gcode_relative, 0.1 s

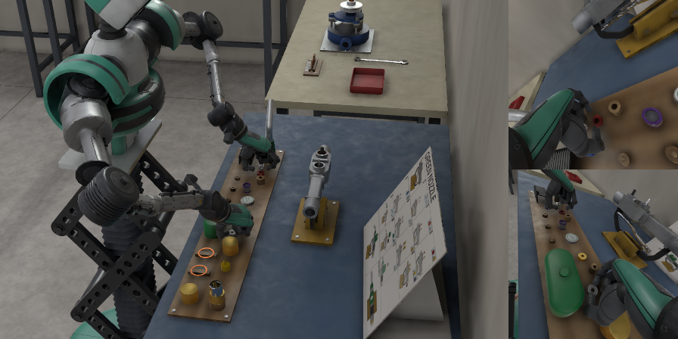R 318 -88 814, -16 17 -97, 70 71 1, 9, tips 18 29 107, 18 62 108, 7 43 68, -10 41 61, -21 40 55. L 328 230 817, 2 1 -100, -97 -26 -2, 19, tips 17 -23 107, 17 -71 108, 6 -44 74, -10 -41 66, -22 -39 60. Base. Camera 731 -1568 1969, -19 83 -53, 98 21 -3

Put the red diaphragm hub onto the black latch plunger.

T1 G91 G1 X8.9 Y3.5 Z12.8 A0.0 B0.1 C-0.5 S5.4
